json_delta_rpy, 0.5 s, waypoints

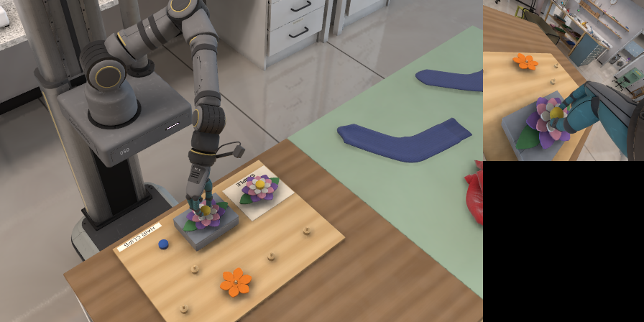R 493 -3 78, 16 6 -98, 34 -94 0, 11, tips 13 22 105, 13 55 106, 5 37 57. Base. Camera 1142 -400 1083, -53 42 -74, 63 78 -1

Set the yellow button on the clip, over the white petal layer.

{"arm": {"position": {"x": 0.5, "y": 0.3, "z": 0.8}, "grip": 0.19, "thumb": {"thumb_x": -0.2, "thumb_y": -3.6, "thumb_z": 0.1}, "index": {"index_x": 0.1, "index_y": 3.6, "index_z": 0.2}, "middle": {"middle_x": -0.1, "middle_y": 0.0, "middle_z": 0.8}}}
